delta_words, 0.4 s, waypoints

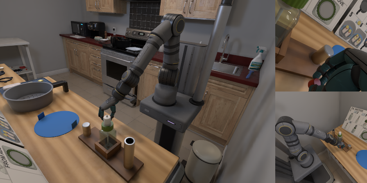R -110 430 533, -1 100 0, -93 0 -37, 9, tips 13 29 104, 18 51 105, 3 50 105. Base. Camera 500, 3 46 89, 100 -7 0

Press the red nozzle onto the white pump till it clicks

R right 1 up 102 near 1 ccw 2 close 9t501508497i500495498m500498499 B500500500
